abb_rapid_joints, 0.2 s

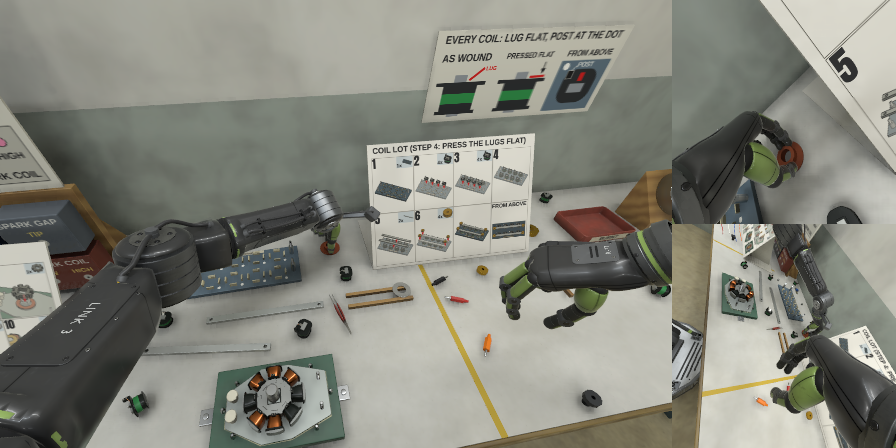R joints 101 81 -93 124 113 -62 -30, 363 -245 1011, 2 1 -100, 37 93 1, 29, tips 15 24 124, 23 68 125, 6 69 126, -10 41 66, -21 39 60. L joints 74 12 -90 56 46 -59 64, 665 76 819, -1 1 -100, -99 -12 1, 25, tips 15 -27 124, 24 -65 125, 6 -68 125, -10 -40 62, -21 -39 56. Torso joints 405. Base. Head 6 41. Camera 107 6 1382, 75 7 -66, 10 -100 0
T_ROB_R: MoveAbsJ [101.2,81.4,-93.0,123.8,112.8,-61.8,-29.7], vmax, fine, tool0;
T_ROB_R: g_MoveTo 29.1;
T_ROB_R: Set_thumb [15.1,24.5,124.2];
T_ROB_R: Set_index [23.5,68.5,125.3];
T_ROB_R: Set_middle [5.9,68.6,125.8];
T_ROB_R: Set_ring [-10.0,40.5,66.0];
T_ROB_R: Set_little [-20.9,39.0,59.8];
T_ROB_L: MoveAbsJ [74.3,12.2,-90.4,55.9,45.8,-58.6,64.3], vmax, fine, tool0;
T_ROB_L: g_MoveTo 24.8;
T_ROB_L: Set_thumb [15.2,-26.6,124.3];
T_ROB_L: Set_index [23.6,-65.3,125.3];
T_ROB_L: Set_middle [6.1,-67.5,125.3];
T_ROB_L: Set_ring [-9.8,-40.0,62.2];
T_ROB_L: Set_little [-21.0,-39.3,56.3];
Set_torso [405.3];
Set_base [0.0,0.0,0.0];
Set_head [5.6,41.2];

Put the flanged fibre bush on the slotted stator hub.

T_ROB_R: Set_thumb [15.0,24.6,124.2];
T_ROB_R: Set_index [23.4,68.5,125.3];
T_ROB_R: Set_middle [5.8,68.0,125.8];
T_ROB_R: Set_ring [-10.1,40.2,65.3];
T_ROB_R: Set_little [-20.6,39.1,59.9];
T_ROB_L: g_MoveTo 9.9;
T_ROB_L: Set_thumb [15.9,-36.0,122.3];
T_ROB_L: Set_index [22.7,-60.6,124.4];
T_ROB_L: Set_middle [6.1,-62.8,123.6];
T_ROB_L: Set_ring [-9.8,-40.0,59.4];
T_ROB_L: Set_little [-20.6,-39.9,54.1];
Set_base [0.0,-0.1,0.0];
Set_head [5.8,41.2];
